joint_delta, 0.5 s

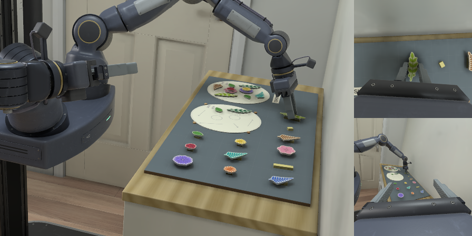R joints -65 -60 -71 100 6 71 78, 353 -372 307, 51 86 -7, 81 -45 38, 110. L joints 12 55 7 60 -27 44 -4, 695 289 31, 36 -4 -93, -12 -99 0, 28. Torso joints 458. Base. Camera 724 -1320 653, -22 89 -39, 96 27 8

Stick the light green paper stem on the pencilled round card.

R500501501499501500501500 L491489511510484509522498 T499 B500500500
